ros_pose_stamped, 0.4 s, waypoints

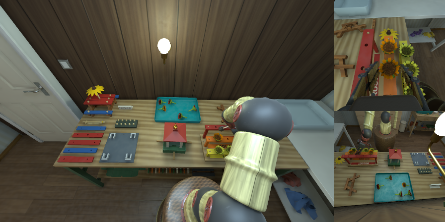R 288 -469 164, -20 -53 -83, -93 36 0, 65. Base. Camera 48 160 927, 63 -24 -74, -35 -94 0
pose: {position: {x: 0.2875, y: -0.4690, z: 0.1637}, orientation: {x: 0.542, y: -0.787, z: 0.167, w: 0.244}}
gripper: {position: 0.0651}
base: {forward: 0.0000, left: 0.0000, turn_left: 0.000}

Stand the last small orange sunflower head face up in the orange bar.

pose: {position: {x: 0.2949, y: -0.4483, z: 0.2487}, orientation: {x: 0.542, y: -0.787, z: 0.167, w: 0.244}}
base: {forward: 0.0005, left: 0.0005, turn_left: 0.000}
